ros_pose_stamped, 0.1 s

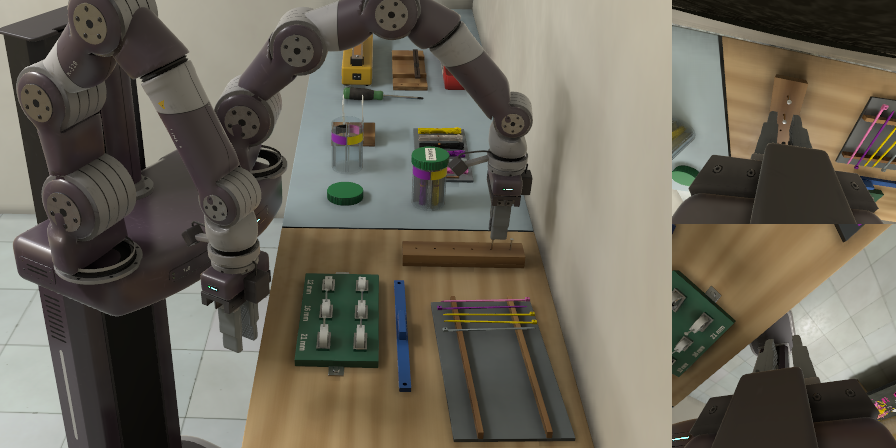R 306 -167 117, 0 0 -100, 0 -100 0, 24. L 457 392 69, -4 2 -100, 50 -86 -4, 20. Base. Camera 1016 -1020 920, -47 73 -49, 84 54 0
right_pose: {position: {x: 0.3064, y: -0.1667, z: 0.1174}, orientation: {x: -1.000, y: 0.000, z: -0.002, w: 0.002}}
right_gripper: {position: 0.0244}
left_pose: {position: {x: 0.4568, y: 0.3924, z: 0.0687}, orientation: {x: -0.965, y: -0.260, z: 0.017, w: 0.014}}
left_gripper: {position: 0.0199}
base: {forward: 0.0000, left: 0.0000, turn_left: 0.000}

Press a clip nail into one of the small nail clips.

right_pose: {position: {x: 0.3066, y: -0.1667, z: 0.1173}, orientation: {x: -1.000, y: 0.000, z: -0.003, w: 0.003}}
left_pose: {position: {x: 0.4566, y: 0.3911, z: 0.0685}, orientation: {x: -0.965, y: -0.260, z: 0.017, w: 0.014}}
base: {forward: -0.0001, left: -0.0002, turn_left: 0.000}
